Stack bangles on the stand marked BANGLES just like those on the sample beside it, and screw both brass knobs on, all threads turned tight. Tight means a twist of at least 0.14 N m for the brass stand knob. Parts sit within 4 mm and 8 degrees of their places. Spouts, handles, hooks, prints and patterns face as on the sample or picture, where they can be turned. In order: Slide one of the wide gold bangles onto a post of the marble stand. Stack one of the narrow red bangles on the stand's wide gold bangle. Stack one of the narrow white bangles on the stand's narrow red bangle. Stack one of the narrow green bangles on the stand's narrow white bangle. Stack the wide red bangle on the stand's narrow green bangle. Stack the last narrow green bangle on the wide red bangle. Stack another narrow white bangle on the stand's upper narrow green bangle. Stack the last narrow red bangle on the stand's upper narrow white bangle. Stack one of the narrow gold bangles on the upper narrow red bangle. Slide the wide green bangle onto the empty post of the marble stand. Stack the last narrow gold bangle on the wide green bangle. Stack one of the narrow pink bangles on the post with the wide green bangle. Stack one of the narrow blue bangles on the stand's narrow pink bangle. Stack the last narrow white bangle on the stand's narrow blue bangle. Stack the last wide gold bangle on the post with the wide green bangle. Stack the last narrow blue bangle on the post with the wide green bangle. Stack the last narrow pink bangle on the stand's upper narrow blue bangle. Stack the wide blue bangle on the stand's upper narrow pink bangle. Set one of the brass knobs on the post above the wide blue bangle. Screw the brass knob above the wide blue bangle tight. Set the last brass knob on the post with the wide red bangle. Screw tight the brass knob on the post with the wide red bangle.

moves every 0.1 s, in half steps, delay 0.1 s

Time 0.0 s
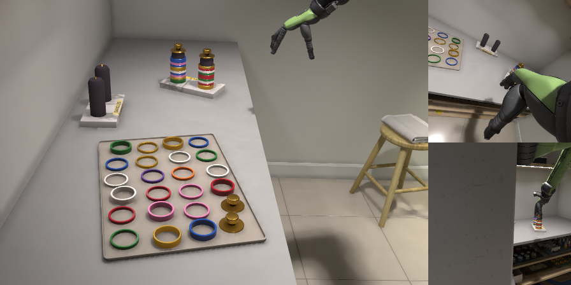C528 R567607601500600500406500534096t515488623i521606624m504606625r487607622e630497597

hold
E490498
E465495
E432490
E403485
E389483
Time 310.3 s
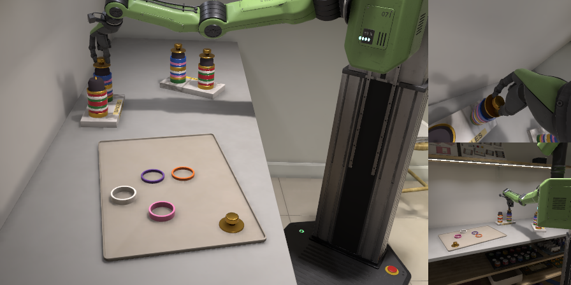C528 R417623617500600500441500581004t500533624i529559625m507545569r490541562e505586609

Rt516512498
Rt515514497i493487494
Rt515516496i493486494
Rt515517494i493485493
hold
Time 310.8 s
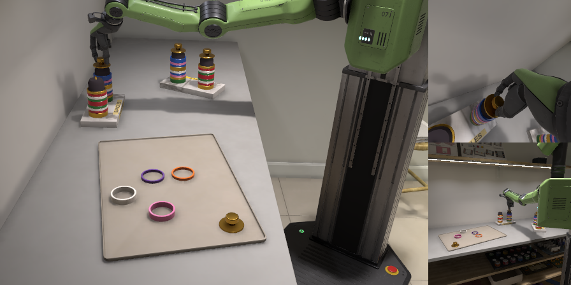C528 R417623617500600500441500581011t507528625i523563626m507545569r490541562e505586609

Rt512520494i496483494
Rt511521493
Rt504501499i497502500
Rt501497499i498504500
Ri500505500
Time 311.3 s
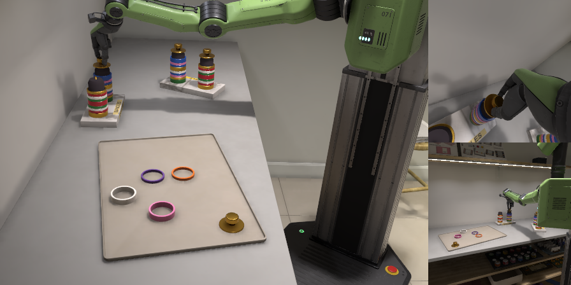C528 R417623617500600500441500581016t515525625i515566626m507545569r490541562e505586609

Rt496498500i504503500
Rt489501500i510499500
Rt485505500i514495500
Rt486508500i513492500
Rt495509500i506491499
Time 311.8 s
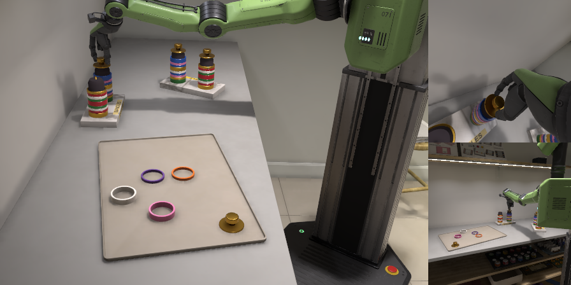C528 R417623617500600500441500581015t502526624i528567626m507545569r490541562e505586609

Rt505513499i497488497
Rt512517498i491484495
Rt516512499
hold
Rt515512498i493487495
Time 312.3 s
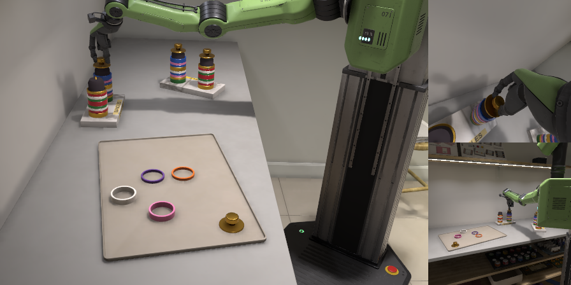C528 R417623617500600500441500581005t501532625i529560625m507545569r490541562e505586609

Rt514513496i492486494
Rt514515495
Rt514516494i493485493
Rt514518494
Ri495484494
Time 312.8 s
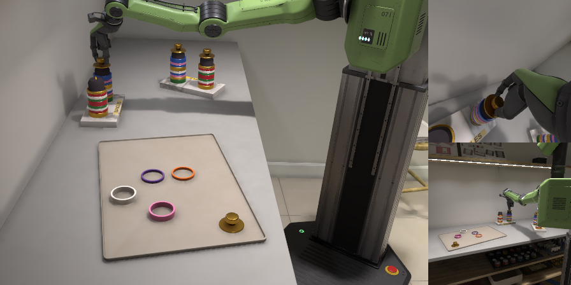C528 R417623617500600500441500581013t509527625i522563625m507545569r490541562e505586609

Rt510521494
Rt503501499i496501500
Rt501499499i498503500
Rt501497500i500505500
Rt499498500i502504500
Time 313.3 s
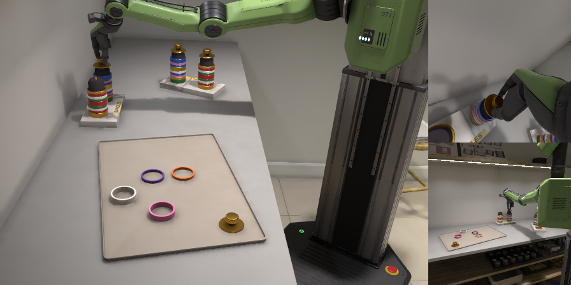C528 R417623617500600500441500581017t515524624i515567626m507545569r490541562e505586609

Rt493500500i508501500
Rt486503500i513497500
Rt485507500i514493500
Rt490508500i508492500
Rt501511499i500489498
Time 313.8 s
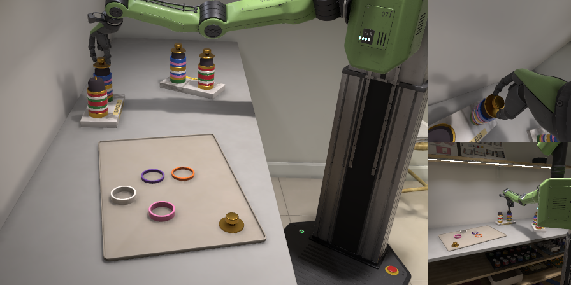C528 R417623617500600500441500581013t500527625i531565626m507545569r490541562e505586609

Rt510516498i493485495
Rt513517497i491483494
Rt516511499i493487496
Rt516511498i493487495
hold
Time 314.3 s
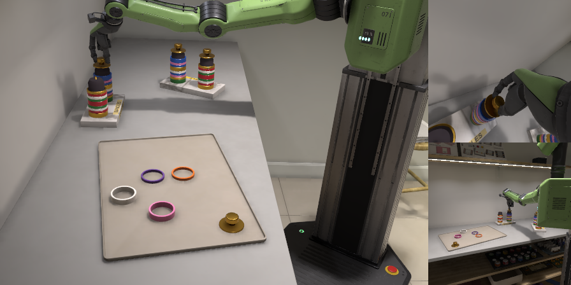C528 R417623617500600500441500581006t502532625i529560626m507545569r490541562e505586609

Rt515514496i493486494
Ri493486493
Rt514517494i493485493
Rt513519494i494484494
Rt512520494
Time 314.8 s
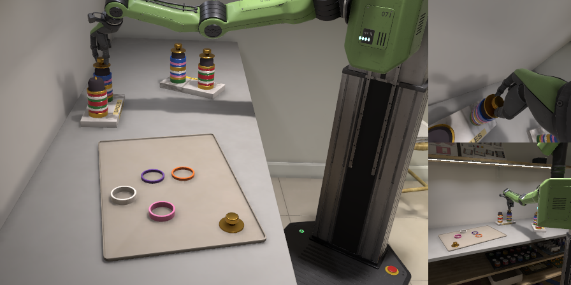C528 R417623617500600500441500581013t509527625i521564625m507545569r490541562e505586609

Ri498483494
Rt503500499i498502500
Rt501497499i499505500
Rt500497499i501505500
Rt495498500i505502500
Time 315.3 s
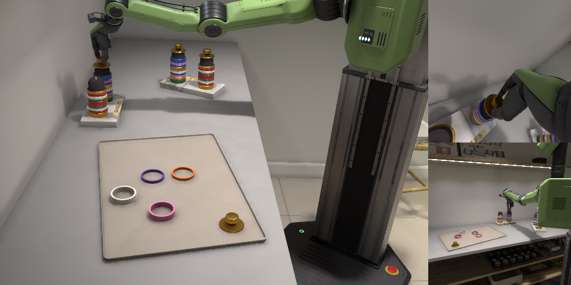C528 R417623617500600500441500581018t515524624i515568625m507545569r490541562e505586609

Rt488502500i511498500
Rt484506500i514494500
Rt487508500i512493500
R500500500t497510500i504491499
Rt507514499i495487497
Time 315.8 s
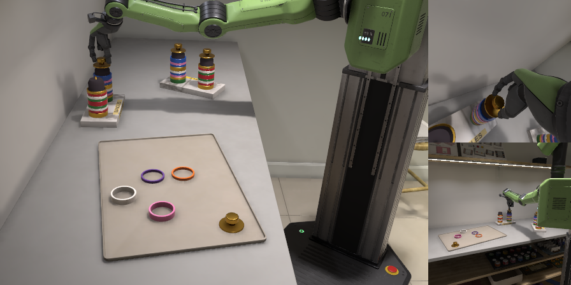C528 R417623617500600500441500581010t498529625i532563626m507545569r490541562e505586609

Rt513517498i491483495
Rt516512499i493487496
Ri493487495
Rt516512497
Ri492487494
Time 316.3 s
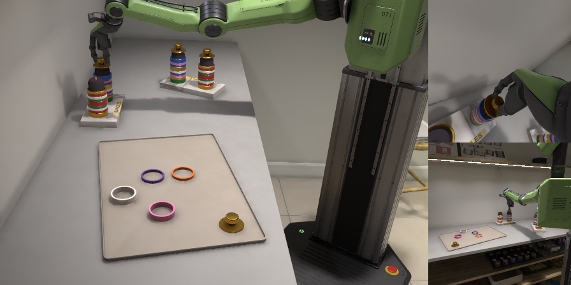C528 R417623617500600500441500581007t503531625i528560626m507545569r490541562e505586609

Rt515515495
Ri493485493
Rt514518494i494484493
Rt513519494
Rt511521493i498483494
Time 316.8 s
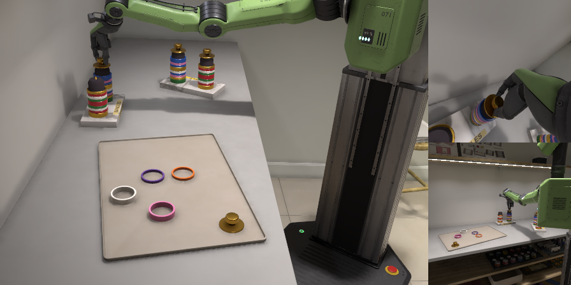C528 R417623617500600500441500581014t511526625i518564625m507545569r490541562e505586609

Rt503501499i497501500
Rt502498499i499504500
Rt501497500i500505500
Rt497498500i503503500
Rt491500500i509500500
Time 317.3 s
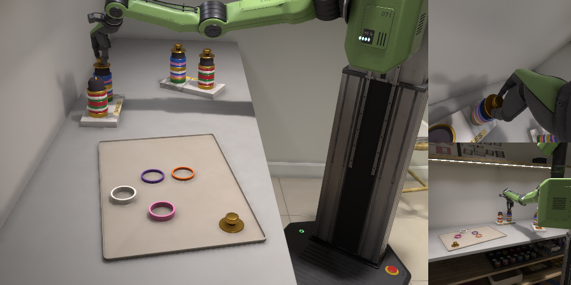C528 R417623617500600500441500581019t516523624i515569625m507545569r490541562e505586609

Rt485505500i513496500
Rt485508500i513493500
Rt492509500i507492500
Rt503512499i499489498
Rt512516498i493484495
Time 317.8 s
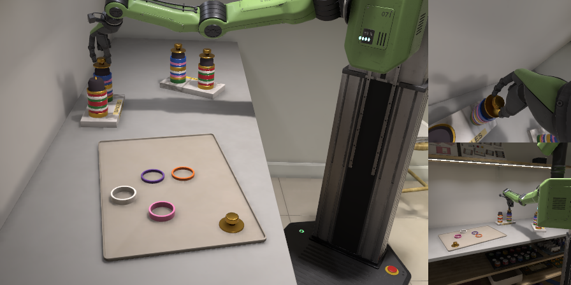C528 R417623617500600500441500581007t498531625i531561626m507545569r490541562e505586609

Rt514517497i492484494
Rt516511498i493487495
Ri492487495
Rt516512497
Rt515514496i492487494
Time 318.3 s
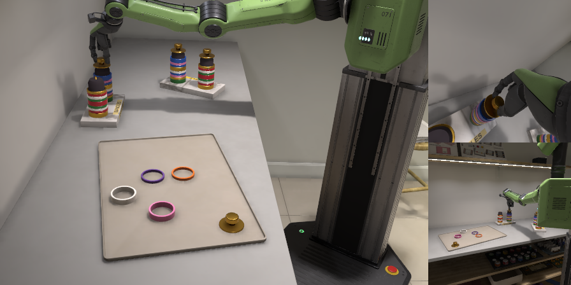C528 R417623617500600500441500581007t503530625i528560625m507545569r490541562e505586609

Rt515516495
Rt515518494i494485493
Ri495484494
Rt513520494
Ri498483494
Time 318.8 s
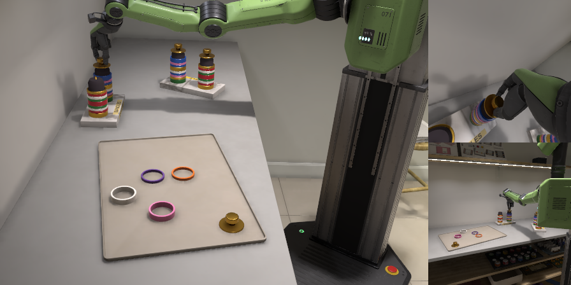C528 R417623617500600500441500581014t511526625i518564625m507545569r490541562e505586609

Rt503500500i497503500
Rt501497499i498505500
Rt499497499i501505500
Rt494499500i507502500
Rt488503500i513498500
